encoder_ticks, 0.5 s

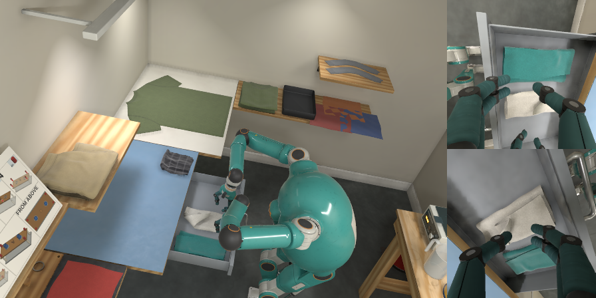R joints 96 52 -72 125 72 -90 -59, 418 -84 833, 18 -1 -98, -87 46 -16, 31, tips 0 -24 145, 12 24 147, -12 23 147. L joints 120 58 -96 135 -103 73 105, 383 97 852, 21 0 -98, 98 -1 21, 36, tips 0 27 145, 12 -26 146, -12 -26 146. Torso joints 407. Base. Camera 423 1268 2351, 2 -77 -64, -98 -13 13
3140,2645,1233,3474,2873,1024,1381,31,0,-24,145,12,24,147,-12,23,147,3410,2707,955,3586,881,2874,3241,36,0,27,145,12,-26,146,-12,-26,146,407,0,0,2048

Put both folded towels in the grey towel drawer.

3100,2645,1249,3403,2849,1044,1516,32,0,-25,146,12,24,147,-12,24,147,3410,2706,955,3586,881,2874,3241,37,0,27,145,12,-26,146,-12,-27,146,407,0,0,2048
